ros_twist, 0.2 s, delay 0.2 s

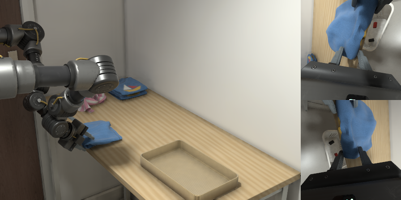R 485 -44 26, 68 25 -69, 71 1 70, 45. L 494 80 29, 68 -23 -69, -71 -1 -70, 45. Base. Camera -137 -1405 867, 51 76 -41, 83 -56 0

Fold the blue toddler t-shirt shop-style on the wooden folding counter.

right_twist: {linear: {x: 0.003, y: 0.000, z: 0.000}, angular: {x: 0.00, y: 0.00, z: 0.00}}
right_gripper: {position: 0.035}
left_twist: {linear: {x: 0.000, y: 0.000, z: -0.003}, angular: {x: 0.00, y: 0.00, z: 0.00}}
left_gripper: {position: 0.029}
cmd_vel: {linear: {x: 0.000, y: 0.000}, angular: {z: 0.00}}
